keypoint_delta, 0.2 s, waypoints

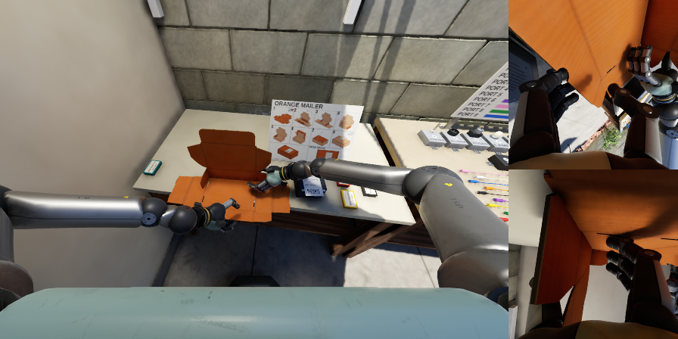R -2 655 455, -83 54 16, -9 16 -98, 40, tips 0 -29 145, 23 28 147, 0 28 147, -23 28 146. L -83 636 279, 50 76 41, 42 -63 66, 48, tips 0 32 145, 23 -36 147, 0 -33 147, -23 -30 146. Base. Head 0 52. Camera 1494, 0 78 62, 100 0 0

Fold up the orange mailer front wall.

R504518493501506486504502515t500505499i500518503m500500500r500500500 L503479537496514488501501489t500500500i500509499m500505499r500500500 B500500500
